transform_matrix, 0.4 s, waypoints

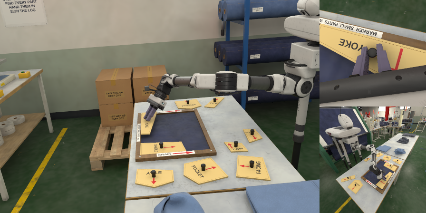R 947 -137 47, 57 30 -77, 47 -88 0, 17. Base. Camera 899 1260 647, -1 -93 -36, -100 4 -7
matrix: 0.681 0.466 0.565 0.947 0.357 -0.885 0.299 -0.137 0.639 -0.002 -0.769 0.047; gripper: 0.017
base: 0.000 0.000 0.000

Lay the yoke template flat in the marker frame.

matrix: 0.682 0.464 0.565 0.945 0.357 -0.886 0.296 -0.137 0.638 0.000 -0.770 0.043; gripper: 0.000
